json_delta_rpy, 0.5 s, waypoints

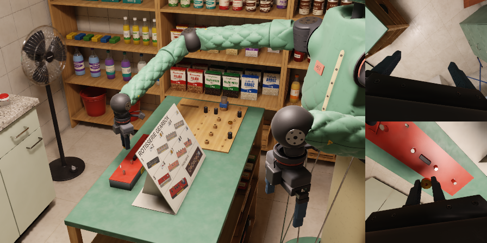R 893 -340 131, -1 0 -100, -21 98 0, 24. L 694 582 486, 0 0 -100, 0 100 0, 110. Base. Camera 1138 1199 1135, -27 -82 -50, -94 33 -3

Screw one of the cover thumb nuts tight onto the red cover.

{"right": {"position": {"x": 39.1, "y": 39.1, "z": -19.5}, "rotation": {"roll": -0.1, "pitch": -0.5, "yaw": 3.9}, "grip": 0.00}, "left": {"position": {"x": 0.0, "y": -0.1, "z": 0.0}, "rotation": {"roll": 0.0, "pitch": -0.1, "yaw": 0.0}}}
